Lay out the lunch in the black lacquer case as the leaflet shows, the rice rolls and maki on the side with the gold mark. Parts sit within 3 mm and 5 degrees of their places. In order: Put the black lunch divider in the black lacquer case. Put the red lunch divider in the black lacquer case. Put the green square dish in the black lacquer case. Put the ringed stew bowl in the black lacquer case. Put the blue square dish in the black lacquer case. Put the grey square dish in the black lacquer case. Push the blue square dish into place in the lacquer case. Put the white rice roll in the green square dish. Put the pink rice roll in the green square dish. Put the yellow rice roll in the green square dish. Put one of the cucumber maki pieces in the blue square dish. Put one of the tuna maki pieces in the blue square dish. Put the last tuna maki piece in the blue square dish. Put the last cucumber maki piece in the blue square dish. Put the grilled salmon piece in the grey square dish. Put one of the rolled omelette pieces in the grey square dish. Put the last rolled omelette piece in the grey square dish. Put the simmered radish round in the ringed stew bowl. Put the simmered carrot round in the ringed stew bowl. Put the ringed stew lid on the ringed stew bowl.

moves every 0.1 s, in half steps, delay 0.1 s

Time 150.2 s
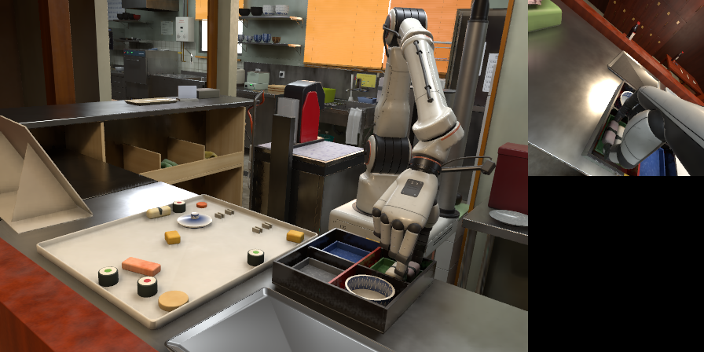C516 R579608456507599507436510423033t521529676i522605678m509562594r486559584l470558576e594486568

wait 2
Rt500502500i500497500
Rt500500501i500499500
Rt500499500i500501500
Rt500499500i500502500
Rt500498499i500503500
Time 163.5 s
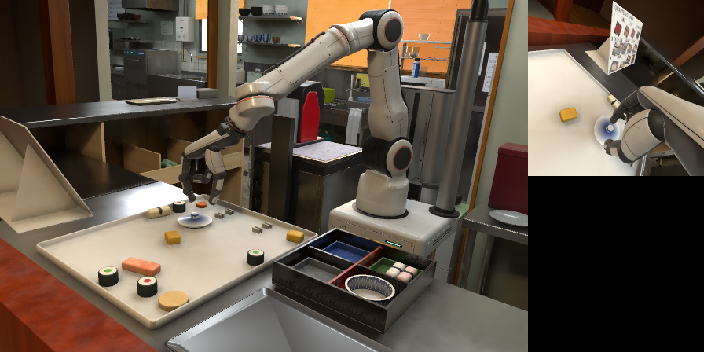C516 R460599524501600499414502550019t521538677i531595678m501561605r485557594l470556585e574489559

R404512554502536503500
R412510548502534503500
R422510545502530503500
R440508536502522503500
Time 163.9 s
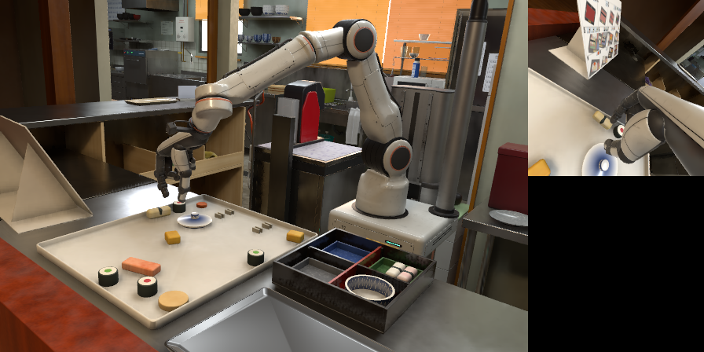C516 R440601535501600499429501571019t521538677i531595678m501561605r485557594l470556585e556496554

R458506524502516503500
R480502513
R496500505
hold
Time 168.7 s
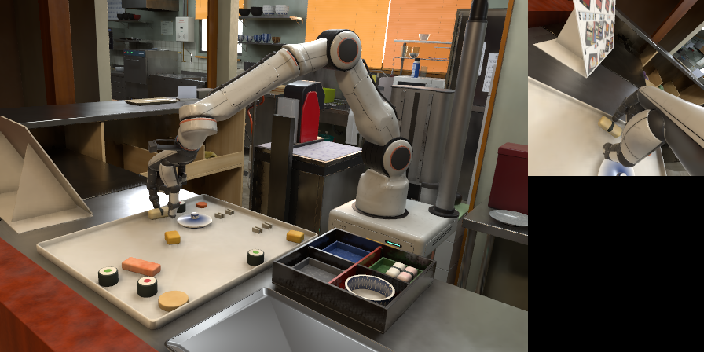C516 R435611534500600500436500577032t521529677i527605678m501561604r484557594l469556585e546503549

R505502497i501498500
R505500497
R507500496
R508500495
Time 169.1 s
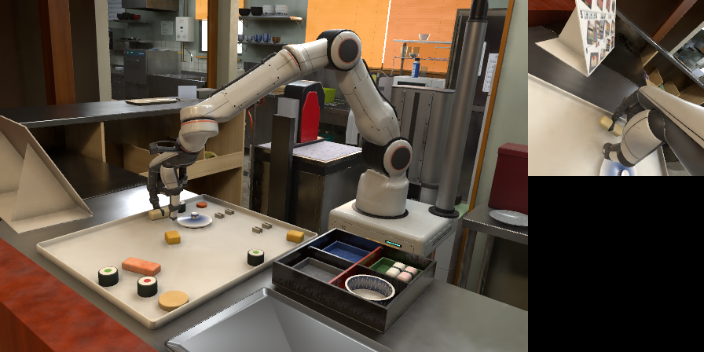C516 R436612533500600500436500577032t521529677i529605678m501561605r484557594l469556585e546503549

R509498492m500501501
R509498492
R509498492
R508498495
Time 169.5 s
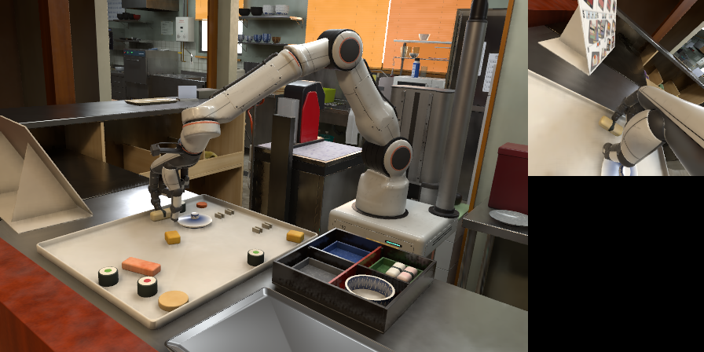C516 R437613531500600500436500577032t521529677i529605678m501561605r484557594l469556585e547502548

R505496497
R503492501
R503472501
R501452502500498500500t500495500i499503500
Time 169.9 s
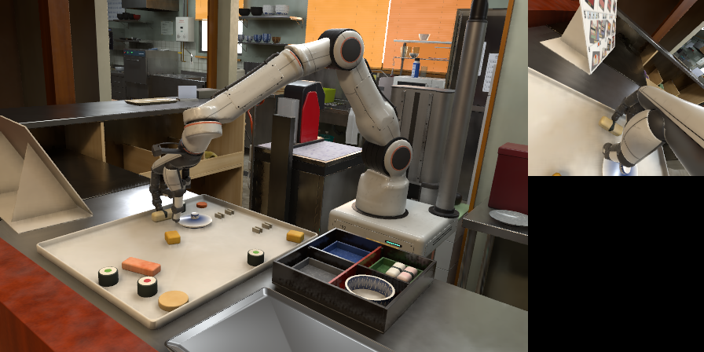C516 R438612530500600500436500577032t521529677i529605678m501561605r484557594l469556585e547502548

R499454503500488500500t500489500i502509500
R498472504500476500500t501488500i502511500
R498486504500468500500t500492500
R498492504500464500500i498503500
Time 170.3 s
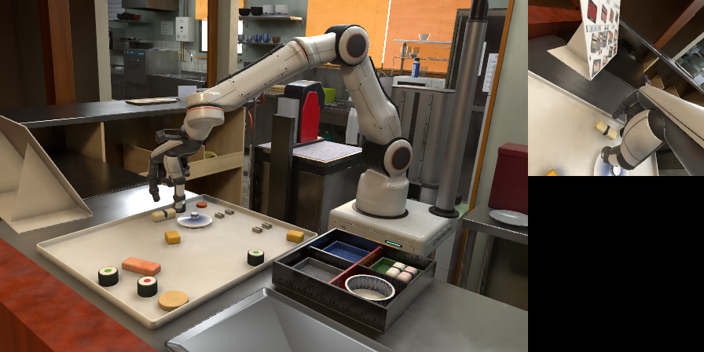C516 R438604531500600500429500570046t521520677i531613678m501562605r484557594l469556585e551499551

R498496504500464500500i497501500r501500500
R499496506498464501500i496500500
R498496504498464501500i497500500
R498496504498462501500
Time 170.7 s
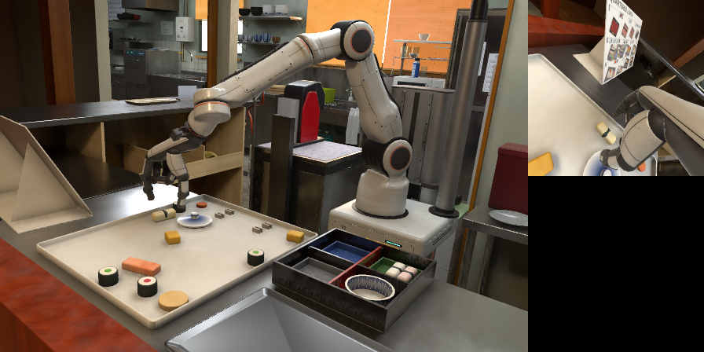C516 R437603531500600501412500548051t521516677i528617678m501562606r485557594l469556585e555496555

R498496504497462499500
R498496504497464499500i499499500
R498496504498464501500
R498498504498464501500i498499500
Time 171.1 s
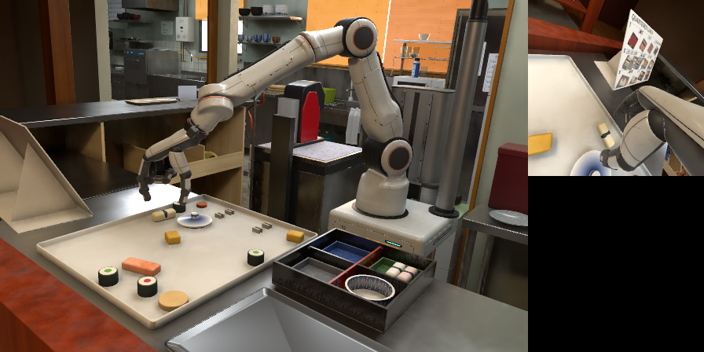C516 R436603532501600501402500521052t521516677i527617678m501562606r485557594l470556585e558494559

R499498503497464499500
R498498504497464499500
R498496504497464499500
R498498504497464499500
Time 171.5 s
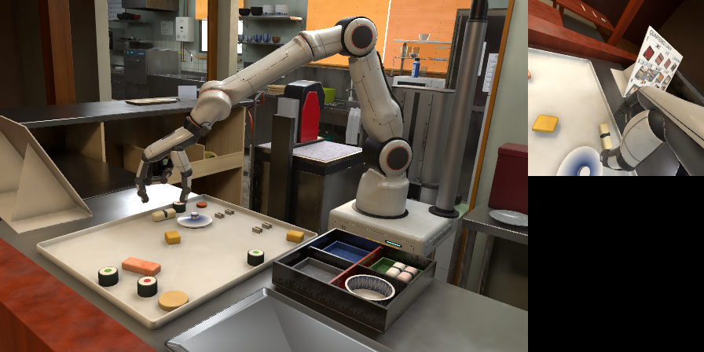C516 R435603532500600501400500494052t521516677i526617678m501562605r485557594l470556585e558494562

R498498504496466500500i498499500
R497498502496466500500
R497498502497466499500
R497498502497464499500i498499500
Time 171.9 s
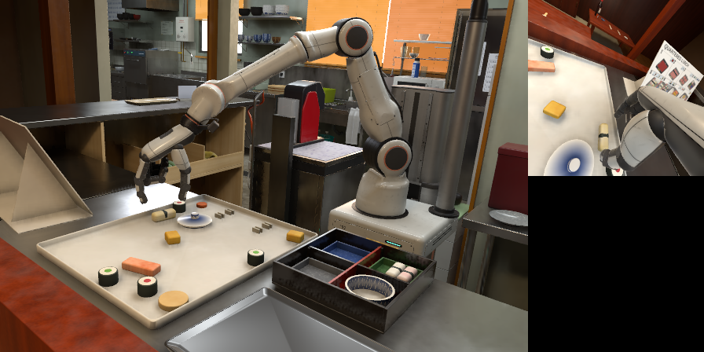C516 R434602533500600501405500468052t521516677i525618678m501562605r485557594l470556585e556494564

R497498502496464500500
R498498501497466499500r499500500
R500498500497474499500i498498500m501500500
R498496501497480499500
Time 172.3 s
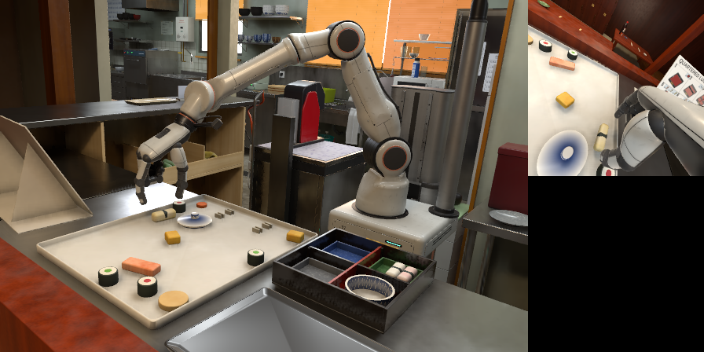C516 R432602534500600501417500444052t521516677i524618678m501561605r485557594l470556585e551497566

R500498500497488499500i498498500
R502498499i498498500
Rm500501501
hold
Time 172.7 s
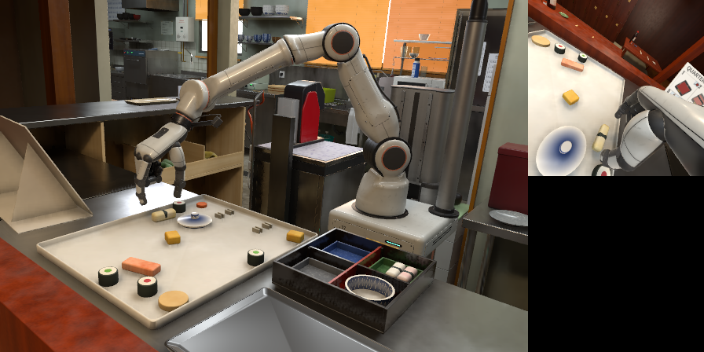C516 R432602534500600500424500436052t521516677i523618678m502561605r484557594l469556585e549498567

hold
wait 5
Rt501493500i499505500
Rt501487500i499511500
hold
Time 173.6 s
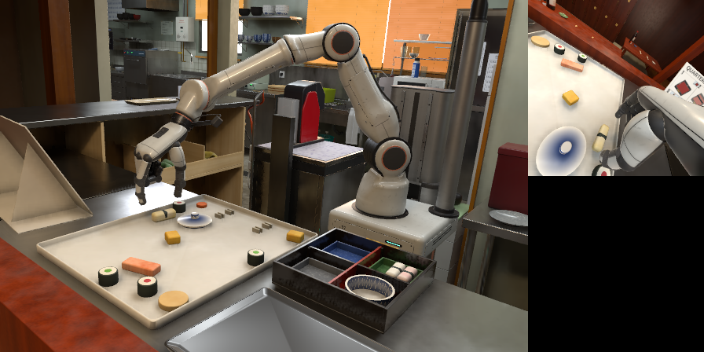C516 R432602534500600500423500436057t521513677i522622678m502561605r484557594l469556585e549498567

hold
Rm501500500
hold
Rt499505500i499495500
Rt499510500i499489500
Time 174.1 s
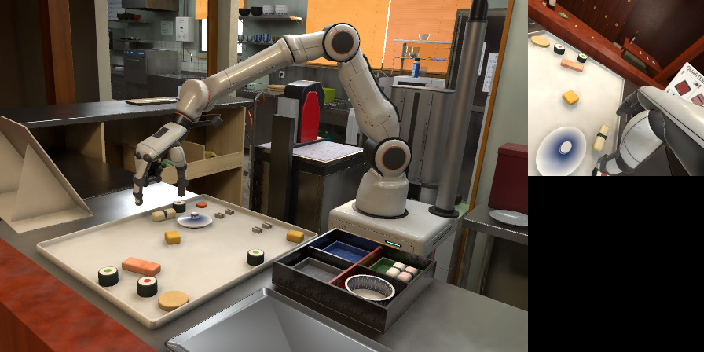C516 R432602534500600500423500436070t522504677i522629678m503561605r484557594l469556585e549498567

Rt500510500i500489500
Rt500499500i500499500m501501500
Rt500503500i500496500m501501498r500501498l501500498
Rt500500499i499498500m501501501r500501500l501500500
Rt500503500i499495500r500500501
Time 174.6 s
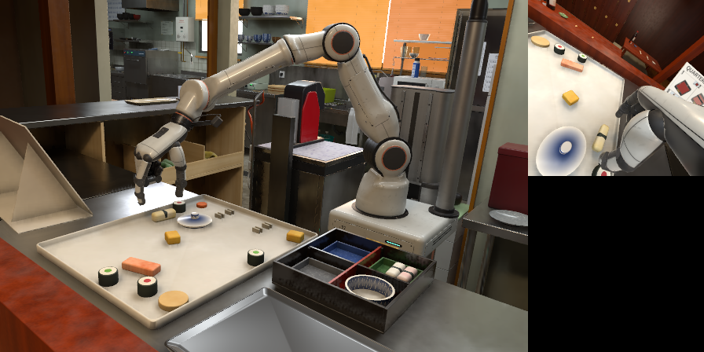C516 R432602534500600500423500436059t521511677i522622678m504562604r484557593l469556584e549498567

Rt500503500i500497500
Ri500496500m501500500r500500499l501500499
Rt500501500i500498500m501500501r500501500l501500500
Rt500501500i500498500m501500500
Rt500505500i500495500m500500497r500501497l501500497
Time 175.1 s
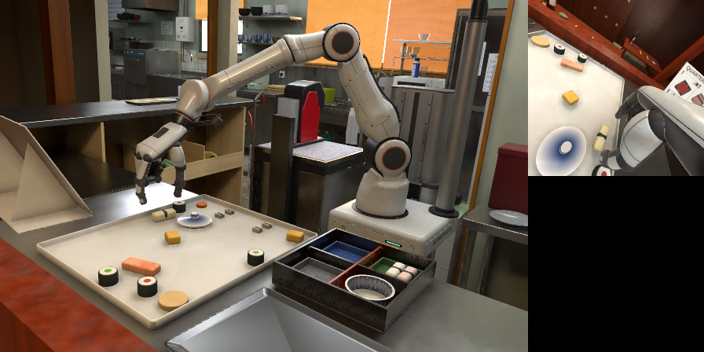C516 R432602534500600500423500436053t521515677i522617678m505561605r485557593l470556585e549498567

Rt500501500i500499500m500501500r500499500l501500500
Rm499501501r500500501l500500501
Rm499500503
hold
Ri499500500m500500501l501500500
Rt500499500i499501500m499501501
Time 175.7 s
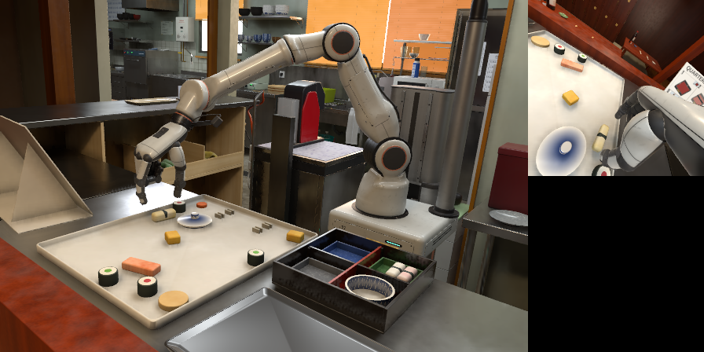C516 R432602534500600500423500436051t521517677i522617678m505561605r485557594l469556585e549498567

Rt500492501i502509502m500501514
Rt500486501i502520501m501518546
Rt500475499i509525499m503556566
Rt500478498i507514499m503574554
Ri507507499m501565523
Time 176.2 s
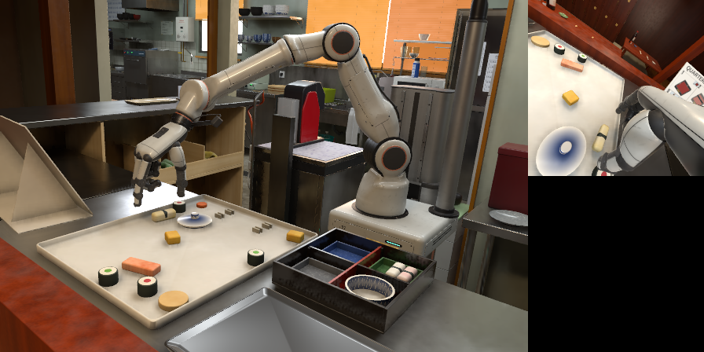C516 R432602534500600500423500436088t521501678i526639679m506581656r485557594l469556585e549498567

Rt500493498i503504499m501533503
Rt500497499m500516499
hold
hold
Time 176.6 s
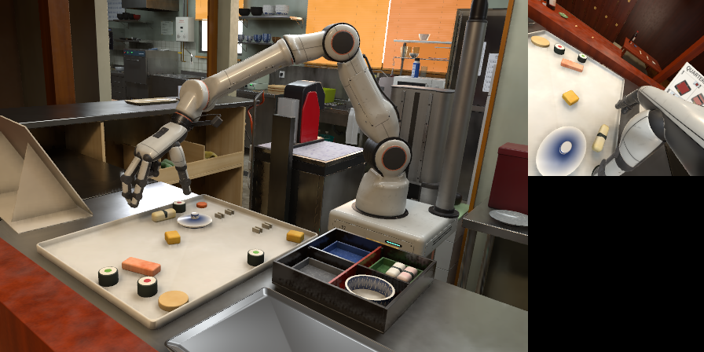C516 R432602534500600500423500436136t521485675i533648677m508646678r485557594l469556585e549498567

Ri499500500m500495500
Ri495500500m499470495
Ri491500499m498433472
Ri491500499m500426441
